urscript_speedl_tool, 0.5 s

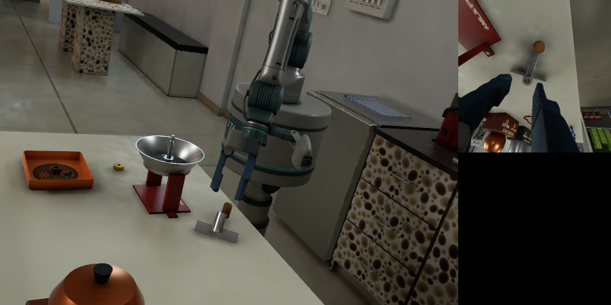R 125 484 1008, -11 88 -46, 98 2 -19, 42. Camera 580, 8 35 93, 98 -22 0

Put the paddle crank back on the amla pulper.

speedl(in_tool([-0.004, -0.002, 0.075, 0.00, 0.00, 0.08]), a=5)
rq_move(158)
